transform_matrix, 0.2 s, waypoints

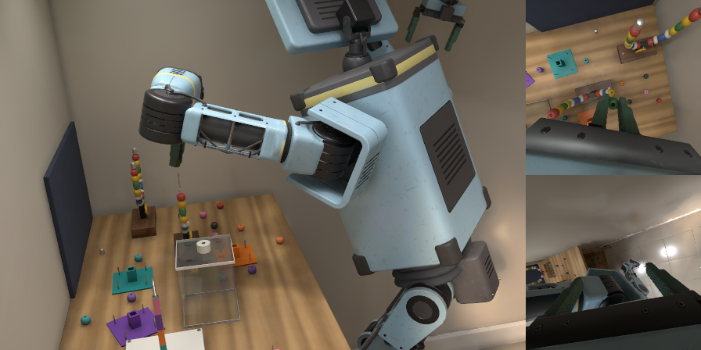R 31 -380 483, 35 0 -94, -77 -57 -28, 110. L 531 175 250, 25 6 -97, 24 -97 0, 17. Base. Camera -442 1252 765, 51 -78 -37, -85 -52 -6
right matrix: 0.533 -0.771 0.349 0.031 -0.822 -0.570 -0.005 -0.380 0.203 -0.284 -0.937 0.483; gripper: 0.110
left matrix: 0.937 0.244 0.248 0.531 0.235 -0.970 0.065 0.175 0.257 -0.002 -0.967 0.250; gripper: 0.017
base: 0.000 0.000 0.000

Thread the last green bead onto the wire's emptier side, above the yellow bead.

right matrix: 0.534 -0.772 0.344 0.031 -0.822 -0.570 -0.005 -0.380 0.200 -0.280 -0.939 0.483
left matrix: 0.936 0.249 0.248 0.531 0.239 -0.968 0.068 0.175 0.258 -0.005 -0.966 0.242; gripper: 0.000
